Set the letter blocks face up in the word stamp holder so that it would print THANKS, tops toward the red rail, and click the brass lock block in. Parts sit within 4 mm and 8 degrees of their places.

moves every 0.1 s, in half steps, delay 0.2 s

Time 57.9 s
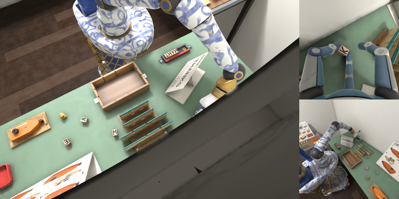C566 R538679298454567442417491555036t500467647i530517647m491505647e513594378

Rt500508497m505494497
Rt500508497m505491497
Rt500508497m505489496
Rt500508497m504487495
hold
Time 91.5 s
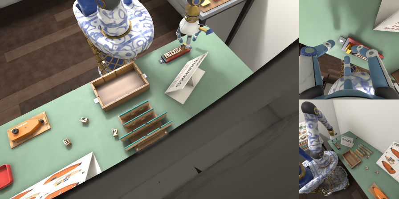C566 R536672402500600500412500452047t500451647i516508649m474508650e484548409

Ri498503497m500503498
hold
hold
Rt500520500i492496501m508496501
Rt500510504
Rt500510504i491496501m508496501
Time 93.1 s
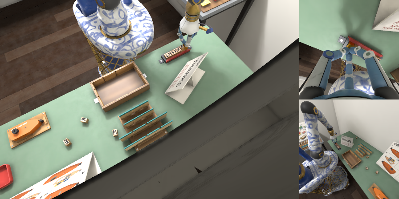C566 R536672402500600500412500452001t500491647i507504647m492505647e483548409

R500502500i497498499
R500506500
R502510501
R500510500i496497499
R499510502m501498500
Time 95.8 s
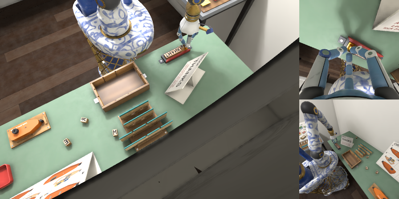C566 R537672402500600500412500452010t500486646i510506646m489507647e484548409

Rt500480501i507504501
Rt500484499
Rt500490499
hold
hold
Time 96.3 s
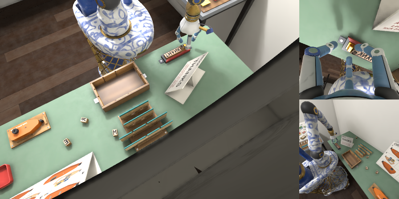C566 R537672402500600500412500452048t500456647i522513646m478513647e484548409

hold
R504504502
R505510504
R507516505
R507518503
R506514502
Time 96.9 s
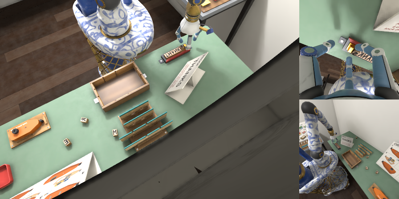C566 R537673402500600500412500452051t500452647i523513647m477513647e485548409

R502510501
hold
R500502500
hold
hold
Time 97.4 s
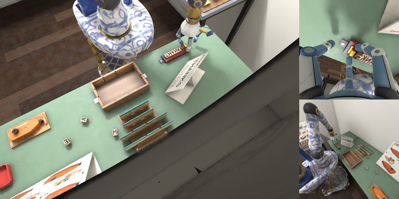C566 R538676403500600500412500452051t500452647i523513647m477513647e488550408

Ri496498501m503498501
hold
Rm503498501
Ri496498500m504497500
Ri496498500m505497500
Ri495498500m505497499
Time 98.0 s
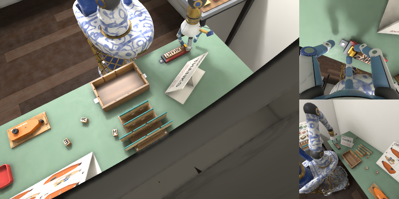C566 R538676403500600500412500452046t500452647i519511648m480511648e488550408

Ri496498500m506497499
Ri495497499m506497498
Ri494497499m507497498
Rm508496497
Rm509496496
Rm509497496
hold
R502496501
R500494500e494498493
R500492500
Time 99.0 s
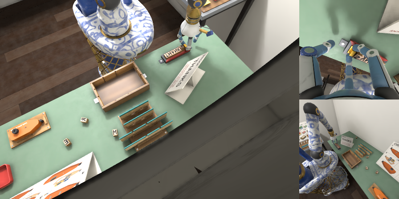C566 R538676403500600500412500452040t500452647i517509649m485508648e488550409

R501492498
hold
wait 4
Ri504503500m496502499
Ri504502499
Rm497502499
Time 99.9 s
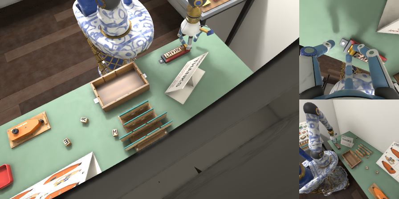C566 R538675403500600500412500452040t500452647i517509650m485508648e487550408

Ri503501500m495503500
Ri502502499m495503500
Rm496503500
Ri501502499
Ri501501499
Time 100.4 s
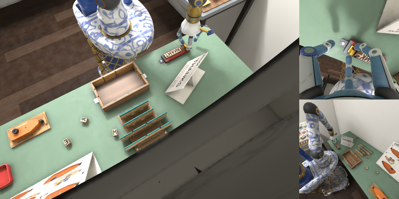C566 R538675403500600500412500452048t500452647i522511649m479511647e487550408

hold
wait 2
R497492501
R495484502
R485482505
R478486506
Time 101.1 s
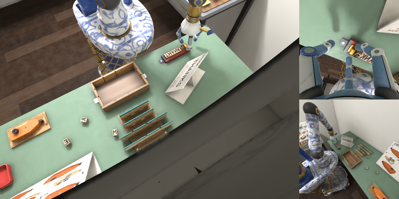C566 R538674403500600500412500452051t500452647i523513647m477513647e486549408

R474492511
R475496513
R480502511
R489506506
R497508503
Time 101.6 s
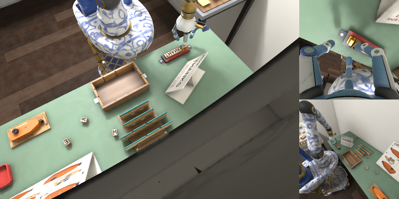C566 R532671405500600500412500452051t500452647i523513647m477513647e481546411

R500508500
R502506496
R502506494i500501500
R502508494i502502500
R502510494i505503501
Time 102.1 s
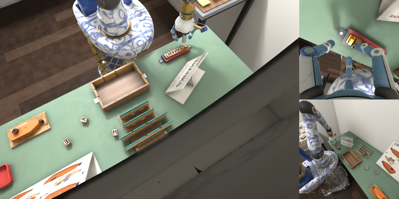C566 R532673406500600500412500452051t500452647i522512646m477513647e481547411

Ri508504502
R501508498i509503503
Ri509502503
Ri510501503
Ri510500503
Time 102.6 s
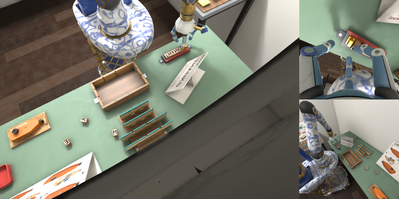C566 R532674405500600500412500452049t500452647i519512644m477513647e482547410

Ri510499503
R503504499i510499502
R503500497i509499502
R504496495
R505488493i505501502
R508484490i499503502
